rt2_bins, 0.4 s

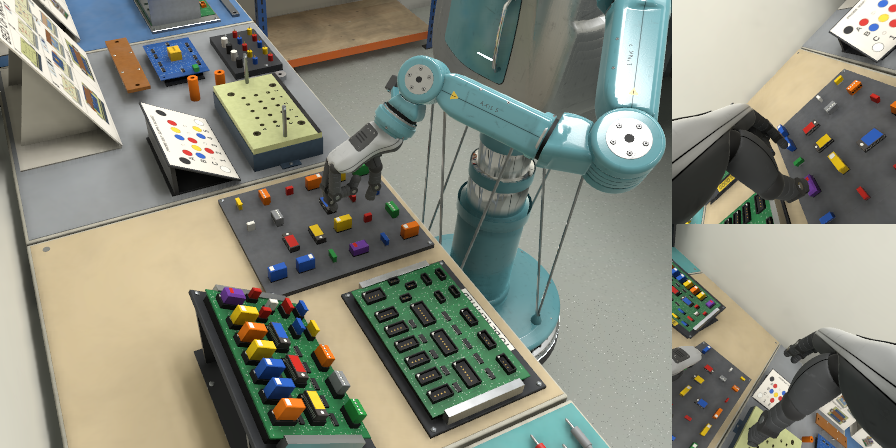R 467 69 393, 0 0 -100, 100 0 0, 96, tips 15 -12 123, 21 106 124, 4 106 125. L 494 216 98, 0 0 -100, -100 0 0, 33, tips 15 -12 124, 15 -76 125, 6 -44 74. Base. Camera 868 944 780, -32 -67 -67, -91 42 1

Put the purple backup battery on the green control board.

0 128 128 128 128 128 128 0 128 128 128 128 128 128 128 128 128 126 135 111 128 128 128 190 128 126 128 128 130 128 128 128 128 128 128 128
